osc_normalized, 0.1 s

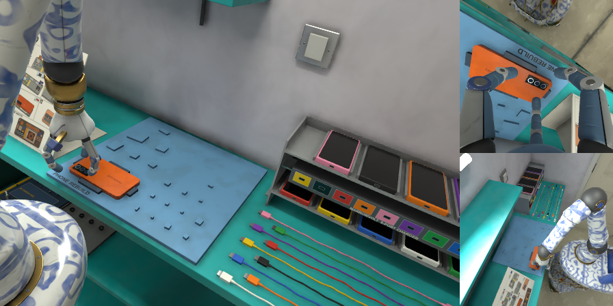R 353 147 866, 0 0 -100, 1 100 0, 68, tips 0 -43 147, 36 21 147, -36 21 147. Base. Camera -34 -390 1375, 76 30 -57, 47 -87 17

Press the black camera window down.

[-0.065, -0.043, 0.096, 0.000, 0.000, 0.000, -0.04, 0.000, 0.000, 0.000, 0.000, 0.000, 0.000, 0.000, 0.000, 0.000, 0.000, 0.000, 0.000]
